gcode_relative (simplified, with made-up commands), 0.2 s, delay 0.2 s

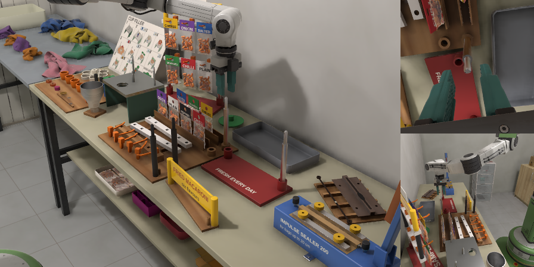R 804 -14 237, 0 0 -100, 98 19 0, 34. Base. Camera 41 -1386 882, 39 80 -46, 90 -44 -2

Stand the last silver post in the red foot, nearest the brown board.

G91 G1 X0.0 Y-0.9 Z-13.0
